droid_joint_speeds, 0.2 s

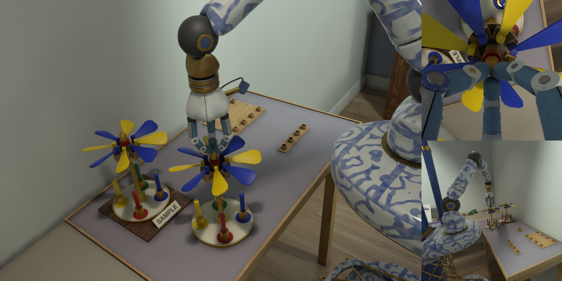R joints -12 32 47 100 -27 60 -67, 371 338 248, 0 -1 -100, -71 70 0, 5, tips 0 -11 146, 9 5 146, -8 5 146. Torso joints 561. Base. Camera -152 776 761, 62 -52 -59, -69 -71 -10

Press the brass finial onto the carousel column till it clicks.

[-0.04, 0.06, -0.05, 0.05, -0.06, -0.10, 0.05, 0.94, 0.000, 0.000, 0.000, 0.000, 0.000, 0.000, -0.007, 0.001, 0.000, 0.000, 0.000, 0.000, 0.00]
